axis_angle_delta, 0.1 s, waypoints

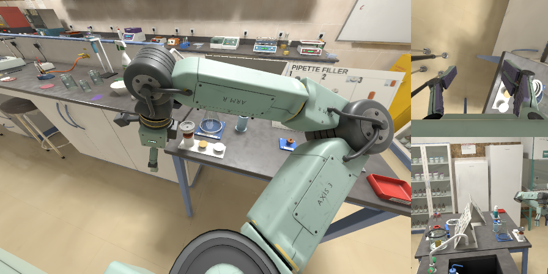R 448 239 137, 10 28 -96, 94 28 18, 92. Base. Camera 235 25 447, 70 22 -68, 30 -95 0

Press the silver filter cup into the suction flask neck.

position: 3.2 -1.4 1.4; rotation: 0.38 -0.03 -0.92 21.5
base: 0.0 0.0 0.0
